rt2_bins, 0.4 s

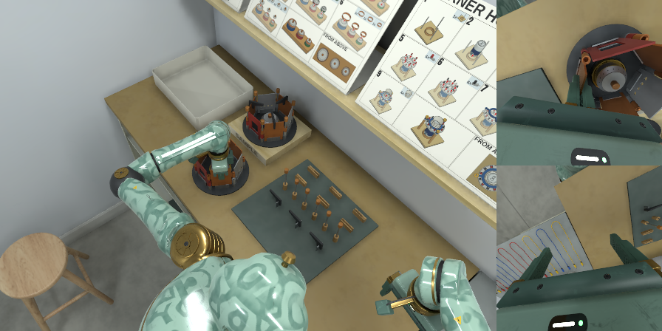R 402 -89 323, 0 0 -100, 0 100 0, 110. L 262 575 80, 0 0 -100, 33 94 0, 2. Base. Camera 21 -150 1169, 25 53 -81, 90 -45 -1

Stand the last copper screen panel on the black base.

0 128 128 128 128 128 128 0 128 128 118 128 128 128 255 128 128 128
